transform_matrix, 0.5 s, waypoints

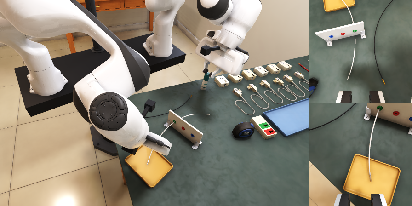R 703 -182 136, -23 37 -90, 86 52 0, 26. L 613 178 200, 7 -52 -85, -100 0 -8, 22. Camera 995 -358 650, -56 41 -72, 55 83 5
right matrix: -0.463 0.857 -0.226 0.703 0.770 0.516 0.375 -0.182 0.438 -0.001 -0.899 0.136; gripper: 0.026
left matrix: -0.038 -0.997 0.065 0.613 -0.855 -0.001 -0.518 0.178 0.516 -0.075 -0.853 0.200; gripper: 0.022

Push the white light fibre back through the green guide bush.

done
